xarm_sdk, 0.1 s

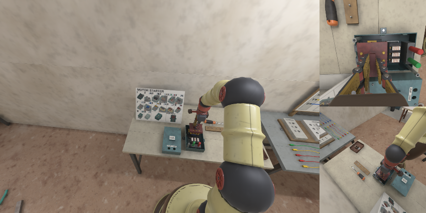R 582 -137 132, -1 0 -100, -99 17 1, 15. Base. Camera 57 185 972, 66 -4 -75, -6 -100 0
arm.set_servo_cartesian([582.5, -136.8, 131.7, 179.7, 0.1, -99.8])
arm.set_gripper_position(98)
base.move(0.0, 0.0, 0.0)

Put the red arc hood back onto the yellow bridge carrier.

arm.set_servo_cartesian([583.4, -136.9, 128.1, 179.7, 0.1, -99.8])
arm.set_gripper_position(43)
